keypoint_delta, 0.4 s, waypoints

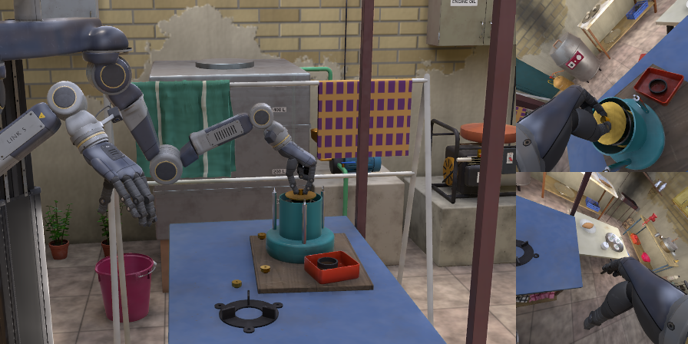R -254 403 1226, 0 100 0, 88 0 -48, 96, tips 15 -12 123, 21 106 124, 4 106 125, -13 107 122, -28 104 102. L 120 534 1819, 0 100 0, -100 0 5, 4, tips 16 -31 124, 16 -56 125, 6 -45 63, -10 -43 56, -22 -42 51. Base. Camera 735, 0 26 97, 100 1 0

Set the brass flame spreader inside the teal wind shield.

R500500500500500500500500500 L499503500505500500496500500t501494499i501506498m500500501r500501502l501501502 B500500500
